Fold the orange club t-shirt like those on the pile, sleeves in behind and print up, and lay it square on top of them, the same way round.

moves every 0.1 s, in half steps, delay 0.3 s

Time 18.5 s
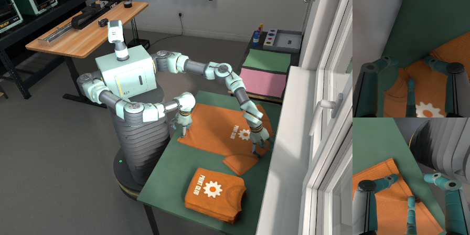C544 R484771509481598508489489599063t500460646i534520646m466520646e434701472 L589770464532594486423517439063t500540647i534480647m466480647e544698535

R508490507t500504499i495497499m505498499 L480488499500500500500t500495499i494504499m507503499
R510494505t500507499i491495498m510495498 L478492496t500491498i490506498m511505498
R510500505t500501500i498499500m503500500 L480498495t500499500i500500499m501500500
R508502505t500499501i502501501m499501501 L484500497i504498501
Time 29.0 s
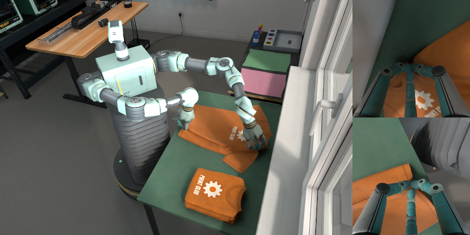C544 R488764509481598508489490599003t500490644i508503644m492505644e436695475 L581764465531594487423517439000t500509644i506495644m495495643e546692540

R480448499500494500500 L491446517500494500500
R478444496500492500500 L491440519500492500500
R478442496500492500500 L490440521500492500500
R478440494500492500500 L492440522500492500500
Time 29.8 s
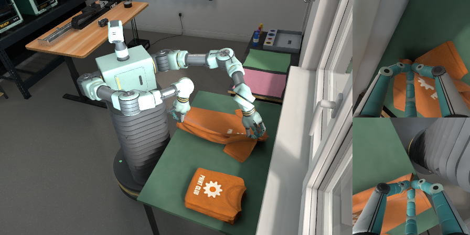C544 R483748508480598506481490598002t500490644i508503644m492504644e432684472 L579748471532594489427517433000t500509644i506495644m495495643e548682546

R481442487496490502500 L495442520496490502500
R481444485494490502500 L495442520496488502500
R483444481494488502500 L495442520494488502500
R483444479494488502500 L493442520494488502500
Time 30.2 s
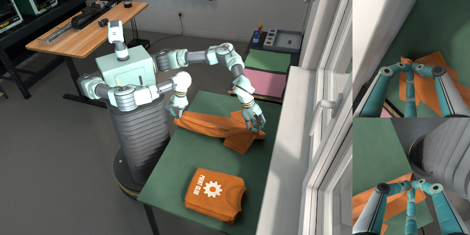C544 R480738506480598504475491596002t500490644i508503644m492505644e430676472 L578738474533594490432516429000t500509644i506495644m495495643e548677549

R484444477492488501500 L494442522492488501500
R484444477492488503500 L494444522492488501500
R484446477490488503500 L495446520492488501500
R488452477492488501500 L495450518492488501500
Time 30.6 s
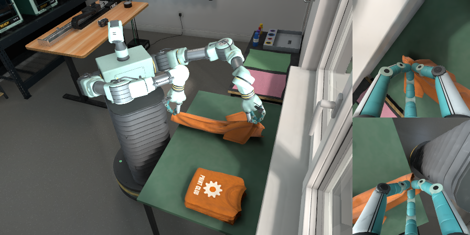C544 R477728502479598498468495595002t500490644i508503644m492505644e427667472 L578728477532594488437512423000t500509644i506495644m496495643e548672553

R489460479492490501500 L495458514492490501500
R491468483494492502500 L495468512494492502500
R493476487496494500500 L495476508496494500500
R494486494498496500500 L498484506498496500500
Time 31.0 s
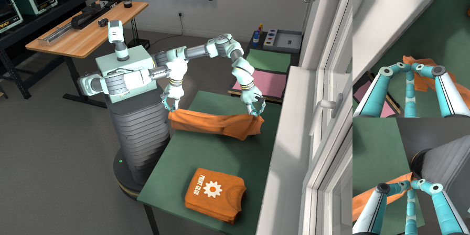C544 R475719497478597491461499592002t500490644i508503644m492505644e424658475 L577719480532594486443507418000t500509644i506495644m496495643e548668558

hold
hold
hold
hold
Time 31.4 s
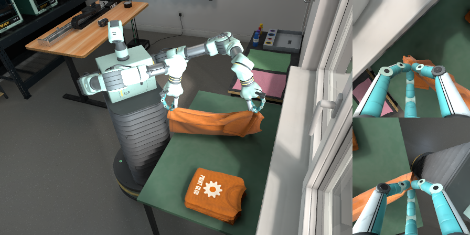C544 R474715495478597488458501591002t500490644i508503644m492505644e422654476 L577715482532593485446505416000t500509644i506495644m496495643e548667560

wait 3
R494492498498498500500 L494490504498498500500
R492486493 L494484506
R489476489496494500500 L491474509496494500500
R487470485496492500500 L489468511496492500500
R483462479494490500500 L487462513494490502500
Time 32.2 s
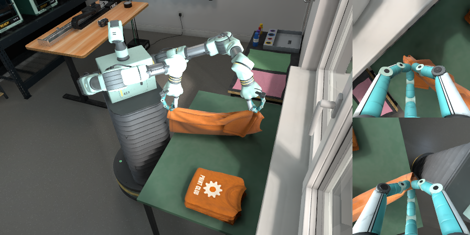C544 R474715495477597488458502591002t500490644i508503644m492505644e422654476 L577715482532593484446505416000t500509644i506495644m496495643e548667560

R480456474492490499500 L483456515492488501500
R476450468492488501500 L479450517492486501500
R474446464490486501500 L477444516490486499500
R473444462490484499500 L473442516490486499500
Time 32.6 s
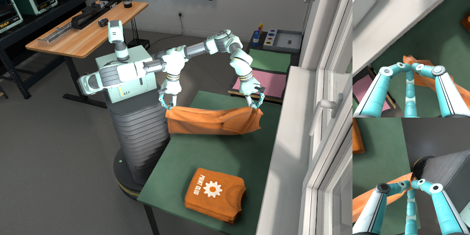C544 R472710491478596484453504588002t500490644i508503644m492505644e419650477 L576709483533593483450502413000t500509644i506495644m496495643e548665562

R473444460490484499500 L471442514490484499500
R471446460490484499500 L469444514492484499500
R471446458490484499500 L469446512492484499500
R471448458490484499500 L467448510492486499500
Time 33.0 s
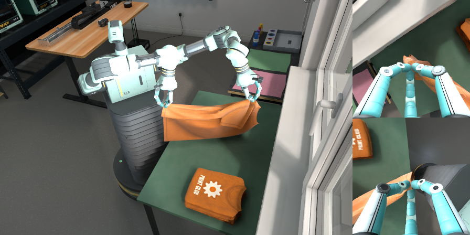C544 R468699484480595476445510583002t500490644i508503644m492504644e411641479 L571699486535592480459496409000t500509644i506495644m496495643e547660567

R471450458490486499500 L465450510490486499500
R471452458490486499500 L463450507490486499500
R469452458490486499500 L463450507490486497500
R469454458490486499500 L462454505492486497500
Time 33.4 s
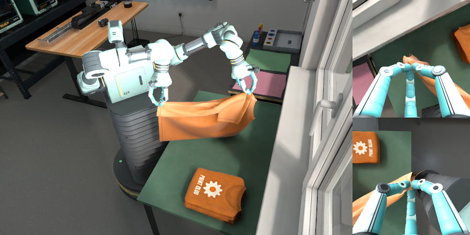C544 R464691476483594469438514577002t500490644i508503644m492504644e406636480 L567691488537591479467491406000t500509644i506495644m496495643e545657568

R469456456490486497500 L460454503492486497500
R469456456490486497500 L458456501492486499500
R467458454490488497500 L456456501490486497500
R465458453490488497500 L454458497490488497500
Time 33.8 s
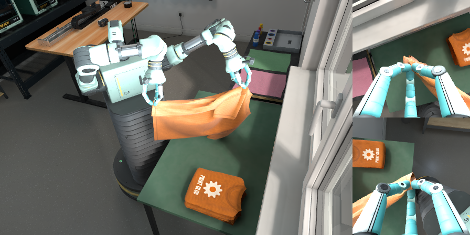C544 R459683468486592462431519570002t500490644i508503644m492504644e398631480 L560683489540589477476486404000t500509644i506495644m496495643e543653569

R465460453490488497500e457494487 L452458497492488497500
R463460451492488497500 L450460492492488497500
R464462449492488497500 L449462490492488497500
R462464447492488497500 L449462488490488497500
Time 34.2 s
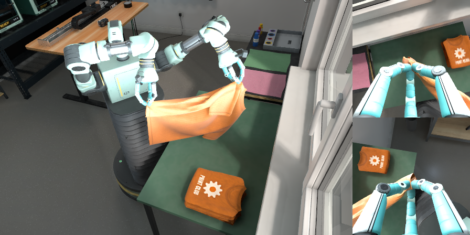C544 R454676460491589456426524563002t500490644i508503644m492504644e390628480 L553676488543587475483481403000t500509644i506495644m496495643e540648568

R462464449490488497500 L447464488492488497500
R461468451490488497500 L449468488492488497500
R465472455492490497500 L453470487494490498500
R471476462494492498500 L459474489494492498500
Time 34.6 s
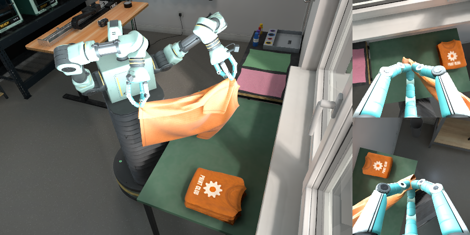C544 R448669450496587451422528556002t500490644i507503644m492504644e381627478 L545669486546585474490476403000t500509644i506495644m496495643e536643566

R474478468494494498500 L465478489494494498500
R480484476496496498500 L472484492496494498500
R483488483496496498500 L478488494
hold
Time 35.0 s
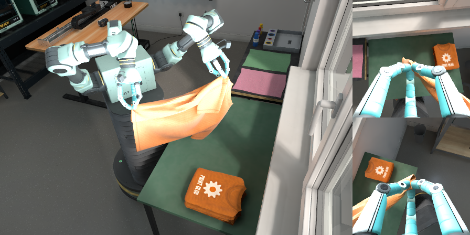C544 R442665442501585447419531550002t500490644i507503644m492504644e373626476 L537664484549583474496472404000t500509644i506495644m496495643e532638562

hold
L498496502498500500500
hold
hold
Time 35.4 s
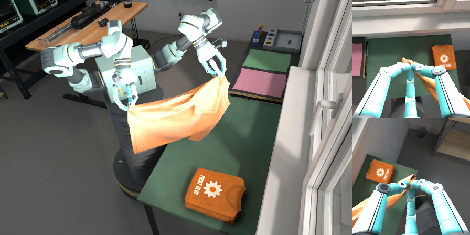C544 R440663439503584446419533548002t500490644i507503644m492504644e369627476 L534663483550583474498471404000t500509644i506495644m496495643e529636560

hold
hold
hold
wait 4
B500500506
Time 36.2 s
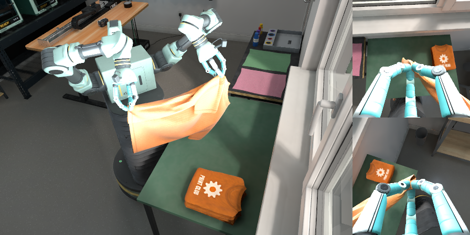C544 R440663439503584446419533548002t500490644i507503644m492504644e369627476 L534663483550582473498471404000t500509644i506495644m496495643e529636560

B500500517
B500499530
B500499541
B501498551
B501498560
B501498568
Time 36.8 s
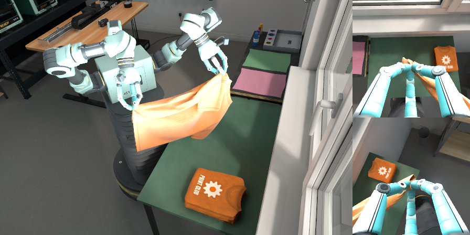C544 R448663441506584446416533542002t500490644i507503644m492504644e376627472 L538663490552582477504471404000t500509644i506495644m496495643e529636570

B500498573
B500498576
B501498578
R496496502 B501498577
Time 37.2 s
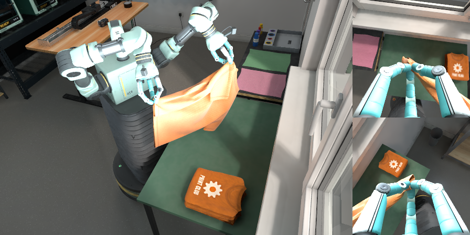C544 R466663447515584448410533529002t500490644i507503644m492504644e389627468 L548663511555582485519471406000t500509644i506495644m496495643e527636586

B501498574
B500498569
B500498563
B500499555
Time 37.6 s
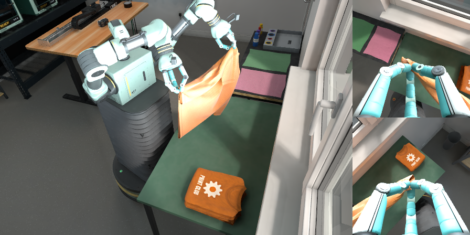C544 R491663463526584452406533507002t500490644i507503644m492504644e412627465 L556663544557582498540470413000t500509644i506495644m496495643e518636612

L494496500 B501499545
B501499533
B500499521
B500500509
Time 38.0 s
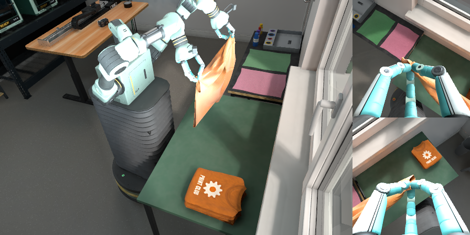C544 R509663480535584458406533489002t500490644i507503644m492504644e430627467 L557663572556582509556470422000t500509644i506495644m495495643e507636631

hold
hold
hold
hold
